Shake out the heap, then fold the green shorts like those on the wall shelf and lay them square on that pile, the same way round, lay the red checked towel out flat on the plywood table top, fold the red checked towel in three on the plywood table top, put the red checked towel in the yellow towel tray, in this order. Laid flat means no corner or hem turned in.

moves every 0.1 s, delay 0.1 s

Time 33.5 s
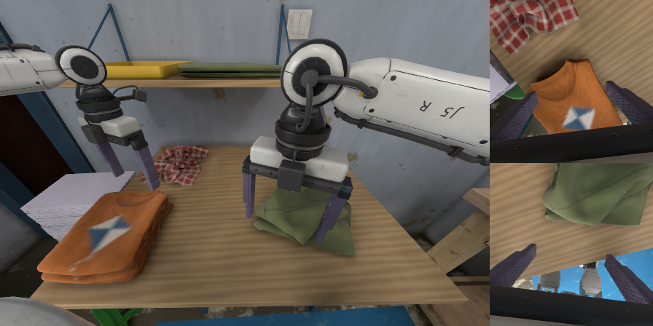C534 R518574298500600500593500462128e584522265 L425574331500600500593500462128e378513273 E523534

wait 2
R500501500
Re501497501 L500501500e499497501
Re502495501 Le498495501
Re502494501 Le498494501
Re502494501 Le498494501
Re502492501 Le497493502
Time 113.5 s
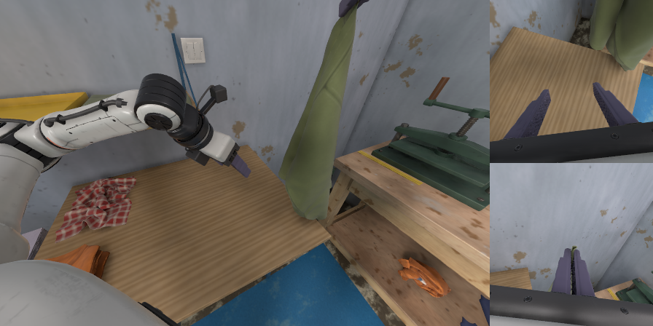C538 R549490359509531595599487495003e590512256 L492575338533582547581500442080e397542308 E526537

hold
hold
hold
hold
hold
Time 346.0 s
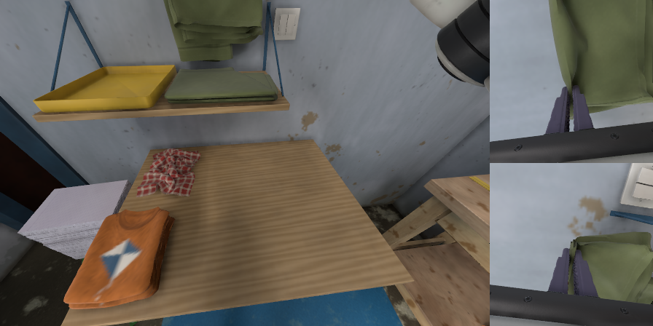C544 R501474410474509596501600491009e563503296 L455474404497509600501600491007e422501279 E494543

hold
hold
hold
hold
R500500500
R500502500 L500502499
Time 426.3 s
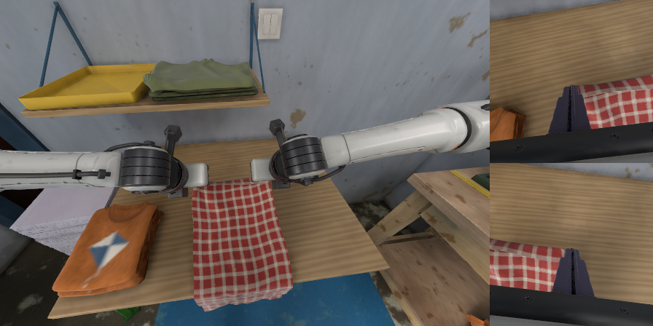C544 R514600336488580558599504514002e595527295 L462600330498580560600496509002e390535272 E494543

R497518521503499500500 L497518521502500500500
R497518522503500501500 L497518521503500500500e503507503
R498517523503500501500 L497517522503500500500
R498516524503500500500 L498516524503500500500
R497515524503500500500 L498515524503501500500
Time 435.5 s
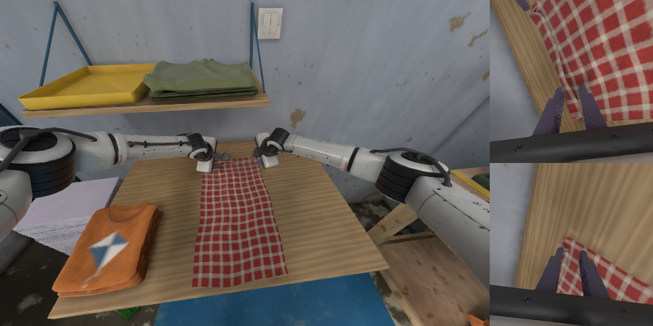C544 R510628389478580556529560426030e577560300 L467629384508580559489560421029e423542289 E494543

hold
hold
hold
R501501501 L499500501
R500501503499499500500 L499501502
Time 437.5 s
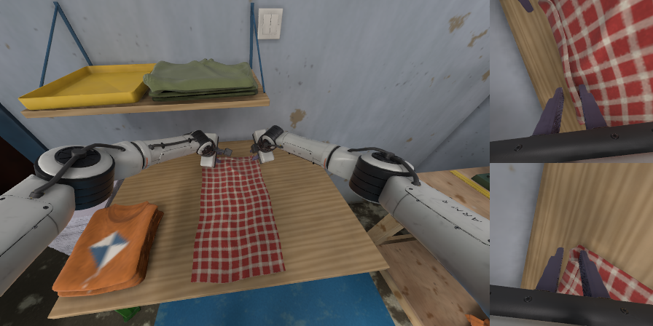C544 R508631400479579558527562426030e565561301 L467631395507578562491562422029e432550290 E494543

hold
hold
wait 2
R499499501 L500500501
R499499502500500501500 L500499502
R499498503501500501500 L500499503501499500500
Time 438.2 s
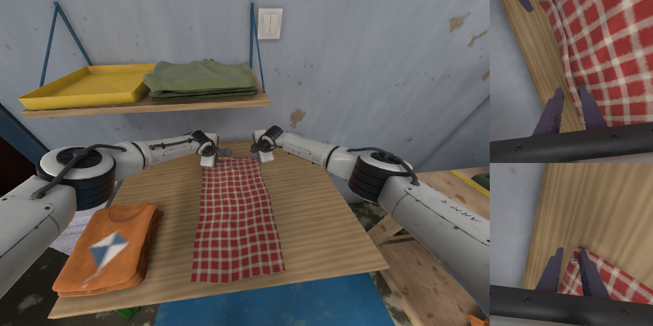C544 R508631401479578559527562427030e565561301 L467631396507578562491563423029e433551290 E494543

R500498504502500501500 L499498505
R500499505502501501500 L499498506502499500500
R501500506503501501500 L499499506503499499500
R499499506503501501500 L500500506503498499500
R500499506503501501500 L499499507503498500500
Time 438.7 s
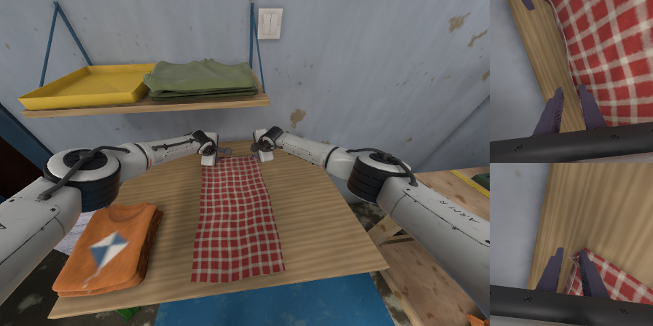C544 R508630403478575562525566429030e564562301 L466630398506575565493566425029e434552290 E494543

R499499506503501501500 L500499506503499500500
R500500506503501501500 L498500505503499500500
R500500505 L499500504
R500500503501501500500 L499500504502499500500
R500499502
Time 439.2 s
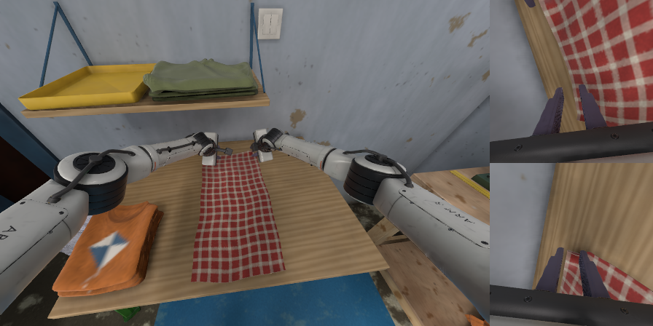C544 R508630406478572566522569431030e563563301 L466630401505572569494569428029e437554290 E494543

hold
hold
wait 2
R498500501 L498500501
R496500502501499500500 L496499503
R495500503502498501500 L494499504501500499500
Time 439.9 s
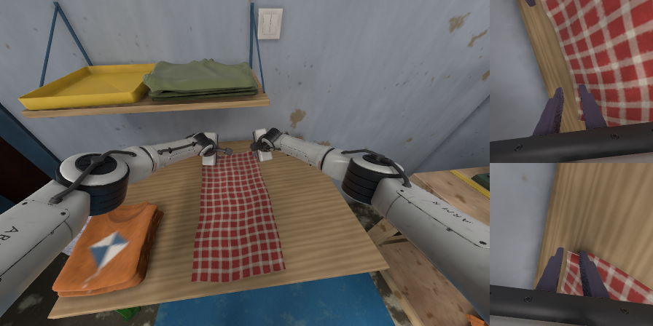C544 R508630407478572566522569432030e562563301 L465630402505572570495570429029e437554290 E494543

R495500505503498501500 L493500505502499499500
R495499507503499501500 L491500507503499500500
R495499508503499501500 L490500507503498500500
R497500509503499501500 L488500507503498500500
R500500509 L488500506503498500500
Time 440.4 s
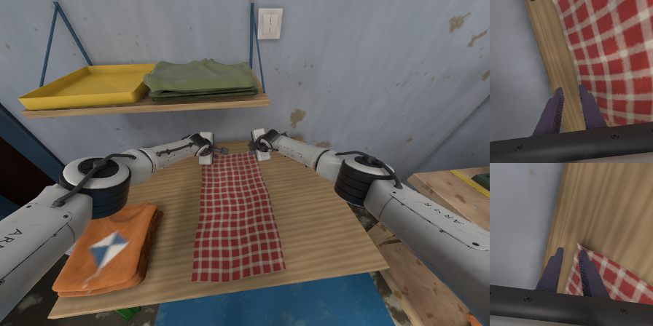C544 R505629410475568569523573436030e558563300 L461630405504569573497573431029e437556289 E494543

R503501507501500500500 L487500504502498500500
R507500505501501500500 L487500502500498500500
R510501503 L487500501500498500500
R511500503501501500500 L486501499500498500500
R511500502500501500500 L485500499
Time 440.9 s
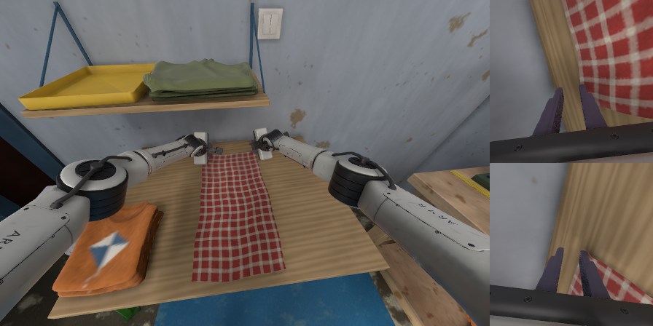C544 R508630413475567570522574437030e555564300 L454630407501567574499574433029e435557289 E494543

R511500501500501500500 L486500499500499500500e491494501
R512500502500501500500 L487500499500498500500
R511500502500501500500 L488500499
R510500501 L488500498500499500500
R508500501500501500500 L489500499
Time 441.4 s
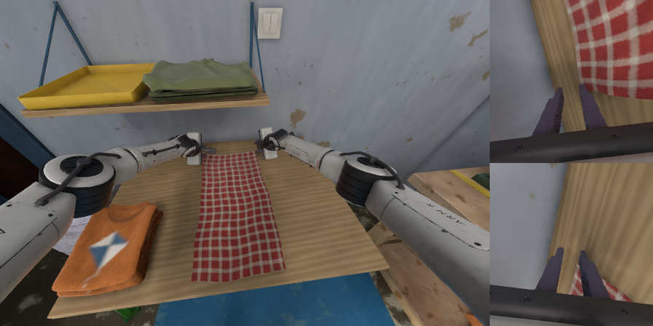C544 R513629414477567571521575437030e559564300 L447629406499567574501574433029e430555289 E494543

R506501501 L493500500500499500500
R504500501 L495500500
R503500500
hold
hold
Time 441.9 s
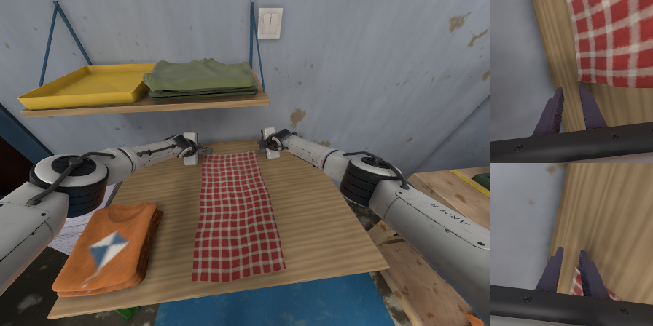C544 R517629414477567571520575436030e561564300 L443629406498567574502574433029e428554289 E494543

hold
R500498495500501500500 L501498494
R501496488500503500503 L502496487500499500503e480488498
R502494481500506500500 L503493481500497500500
R501492476499509500505 L505492477500495500505
R503491471499511500500 L506491472499495500500
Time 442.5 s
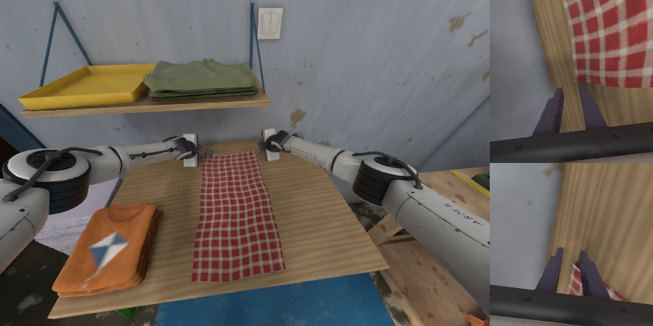C544 R517628410481567572517575436030e569563300 L444628401497567574503574433029e421550288 E494543

R503489467499511500500 L506490468499495500500
R503489464498507500500 L507489465498497500500
R501490462496503499500 L508490463496499499500e482479494
R501491462494501499500 L508490462494499499500
R501491462494500499500 L508491462494500500503
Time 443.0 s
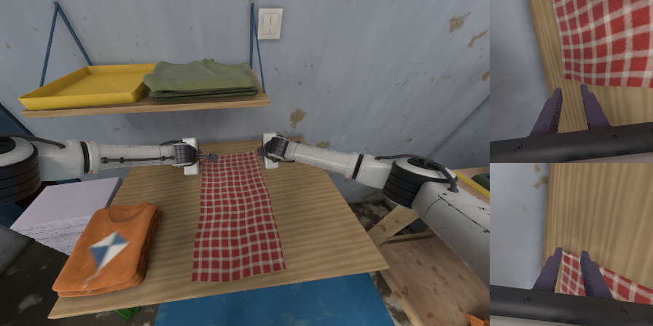C544 R518623391492569572508573432035e583562298 L448623383492569572508573432034e410540285 E494543

R501492461494500500500 L508492462494500500500
R500491461494500500503 L508492462494500499500
R501491461494500499500 L508492461494500499500
R501492461494500499500e513491497 L508493461494500500500e492485494
R501494461493500499500 L508494461493500500500e495485495
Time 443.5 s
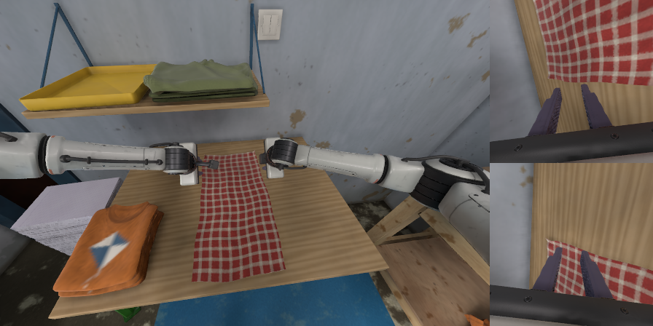C544 R519618370492575565509566425035e592559295 L453617362493575566509566425037e402533281 E494543

R501496460492500499500 L508496460492500500500e495488495
R501497459490500499500 L508498460490500499500e495490495
R502499458489500499500 L508500459489500499500e496491496
R502500458488499498500 L508501458488500499500e496491496
R502501458488500498500 L508501458488500499500
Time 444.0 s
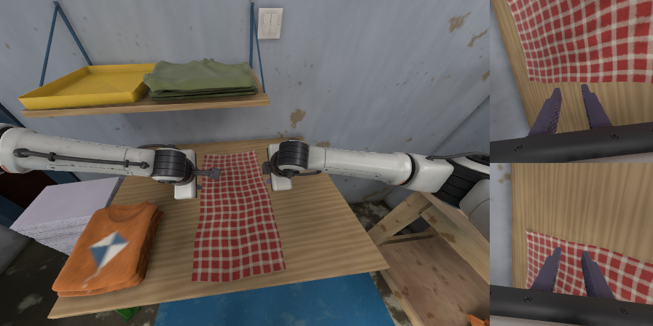C544 R520614348494584554509555417038e598555293 L457614341494584554509555417037e399526278 E494543

R502501458488500499500 L508501458488500499500
R502501458488500499503 L508501459488500499503
R502501457488500499500 L508501459488500499500
R502502457488500499500 L508502459489500499500e500495499
R502504458489500498500 L508504459489500499500e501496500
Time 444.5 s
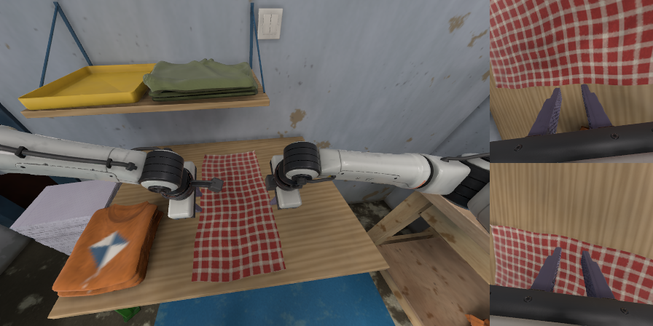C544 R522614325496593536510536407041e600554292 L462614318496593535511536407037e397523276 E494543

R503506458489500498500 L507505459490500499500e503500501
R503508459490499499500 L506507459491500499500
R503509460491500499500 L505509460491500499500
R503510461491500499500 L505511461491500499500
R503511463492500499500 L505511463492500500500
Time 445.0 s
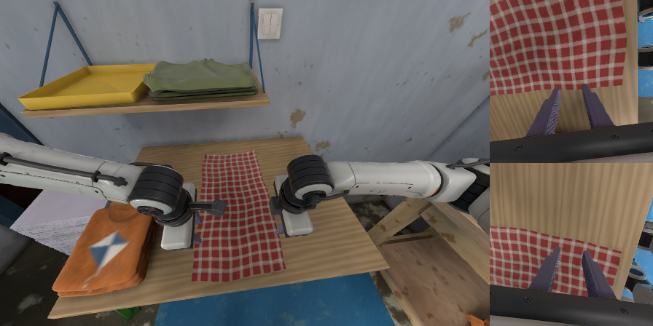C544 R524618303498598519511519402041e600557291 L466618296498598519511519402040e397523276 E494543

R503510467493500499500 L504509467493500500500
R503508472494500499500 L503508472493500499500e503504502
R502506478495500500500 L502507478495500499500
R501505484496500500500 L502505484497500500500
R500503491 L502502491
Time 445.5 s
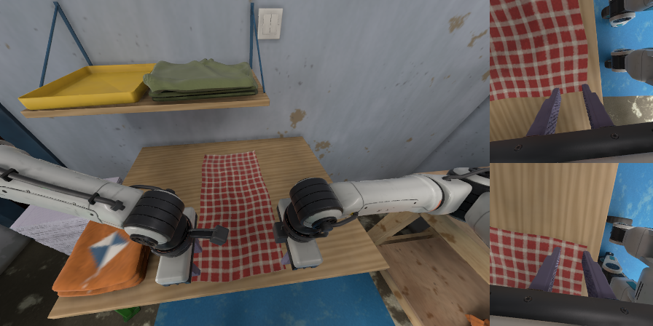C544 R526622286499600507512507401041e601561290 L468622279499600507511507401040e399526278 E494543

R500501497
hold
hold
hold
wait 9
R499502499 L499503499
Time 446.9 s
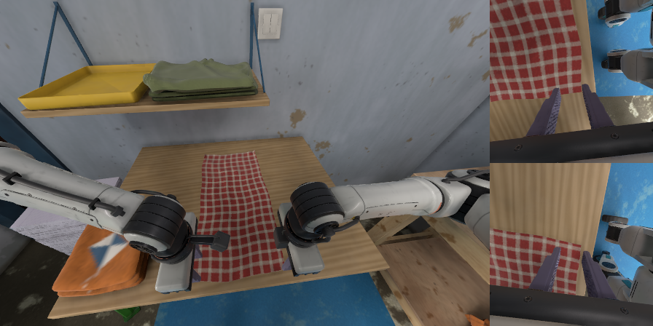C544 R526623284499600505512505401041e601561289 L468623277499600505511505401040e399527278 E494543

R499505498 L499506498
R499508497 L499508498
R499510497 L499510498499500499500
R498511497499500500500 L499511497
R498512497 L498512497499500500500
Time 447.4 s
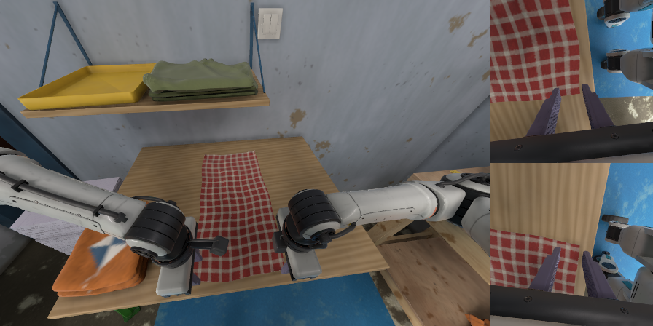C544 R525626283499600505512505401041e600563289 L468626276500600504511504401040e399529279 E494543

R498512498 L498512497
R499512498 L499512499
R499512498 L499512499
R500511499 L500511499
R500508500 L500509499
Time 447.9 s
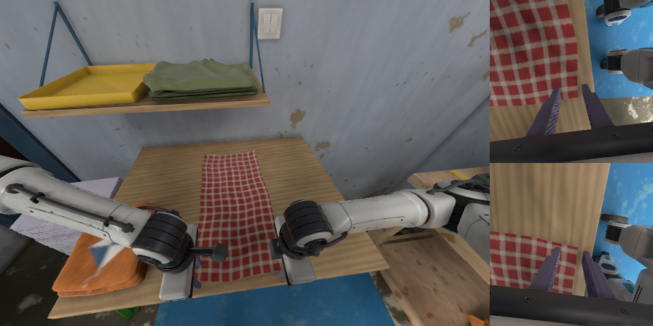C544 R525633282500600504512504401041e600567288 L467633275500600504511504401040e399534279 E494543

R500506500 L500506500
L500503500
R500502500
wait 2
R500502501500500500492 L500502501500500500492
R500502502500500500484 L500502502500500500484
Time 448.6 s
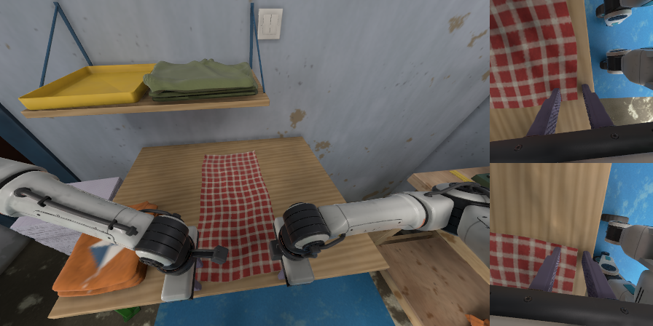C543 R525635282499600504512504401040e600568288 L467635275500600503511503401040e400536280 E494543

R499502503 L500502503
R499502504501500500475 L500502504501500499476
L499502502
R500502501500500500494 L499502502499500500493
R500502502
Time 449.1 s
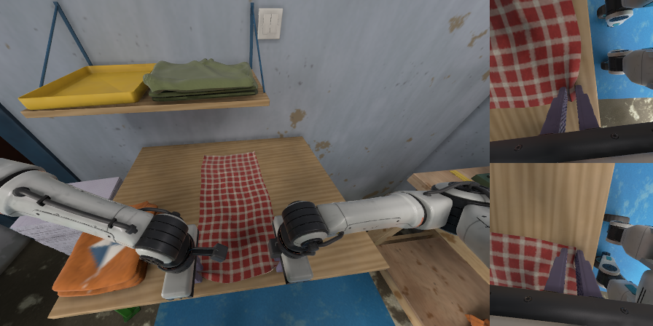C544 R524635283500600504512504401016e599568288 L467635276500600504511504401016e399536279 E494543

R500502504499500500495 L499502502500500500495
R500502504499500500495 L499502503
R500503503500500500500 L499503503
hold
hold
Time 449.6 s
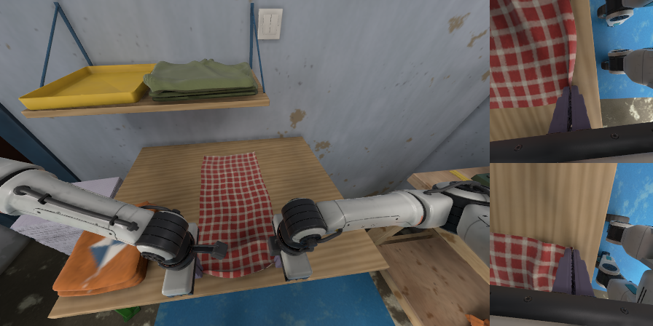C543 R524635284499600504512504401002e599567288 L467635277500600504511504401002e399536279 E494543

hold
R501499503 L499499503
R501495505e500493503 L498495505
R500490507 L498490507
R500485507501500500500 L499485508501499501500
R500482509 L499483510e501485499
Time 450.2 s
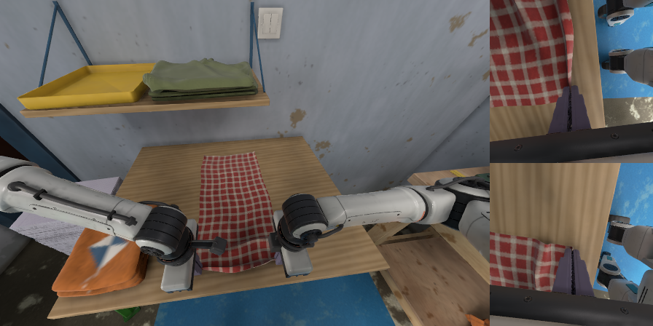C544 R524633286499600504512504401002e600565289 L466633279500600504511504401002e398534278 E494543

R500481511501500499500 L499481511
R499481513 L498480513501500500500
R498481515501500500500 L497481514
R498481516 L498481515501500500500
R499482516501500500500 L498482516501500501500
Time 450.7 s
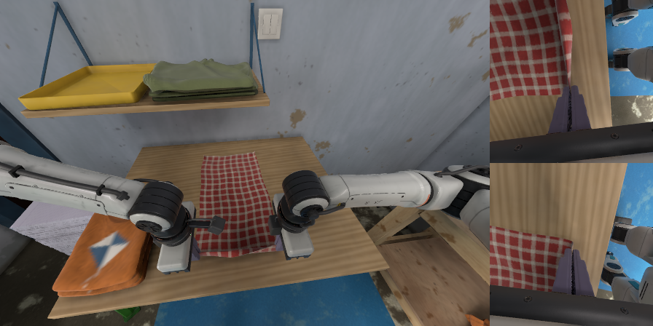C544 R524623292500600506512506401002e599559291 L465623285499600506512506401002e397526276 E494543

R499482516502500500500 L498482517501500501500
R499482517 L498482517
R498482517501500500500 L498482517501500500500
R498482517 L498482517502500500500
R498483518502500500500 L498483518
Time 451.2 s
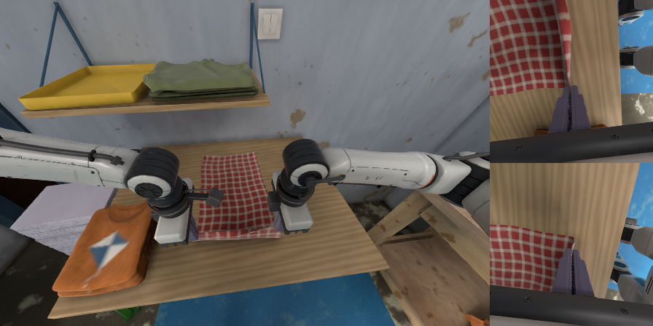C544 R523613301499600508512508401002e598554293 L464613294499600507512507401002e395521274 E494543

R498484519503500500500 L498484519502500501500e501490498
R498484520503500500500 L498485520503500501500e501490498
R498485520503500500500 L498485520504500500500e501492498
R498486520503500500500 L498485520504500500500
R498486521503500500500 L497486520503500501500
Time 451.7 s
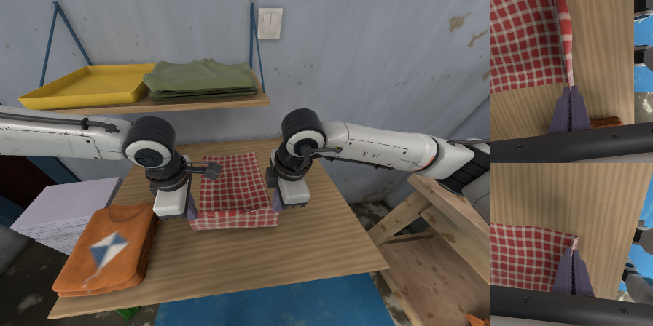C544 R521604311499599512512512401002e596549295 L463604305499599512512512401002e396517273 E494543

R498488521503500500500 L497489521503500501500
R498491521504500501500 L498491521503500500500
R498497521505500501500 L498497521504500500500
R499503522506500500500 L498503522506500501500
R498509522506500500500 L498508522506500501500
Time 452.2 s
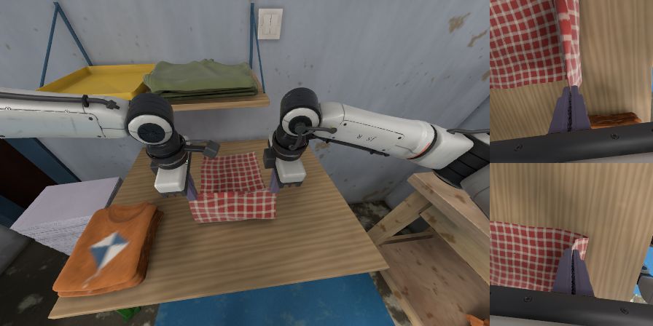C544 R520598323498598518511518402002e594546297 L462599316498598518512518402002e397516273 E494543

R498511522506500501500 L497511522506500501500
R498513522506500501500 L497513522507500501500e504504504
R498514522506500501500 L498514522507500500500e505504504
R498514521506500501500 L498514521506500500500
R498514521506500501500 L498514520506500501500
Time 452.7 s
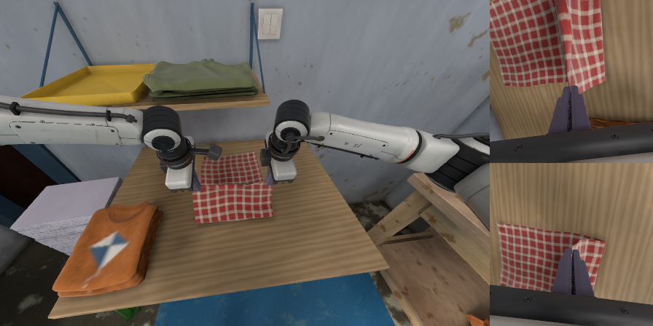C544 R519604335497596528511529405002e593549297 L460604328496596529511529405002e399518276 E494543

R498515519506500500500 L497516519506500501500
R498517518505500500500 L498517518505500500500
R498518517504500501500 L498518518504500500500
R498518517504500501500 L498518517504500500500
R499518516505500500500 L498518516504500501500
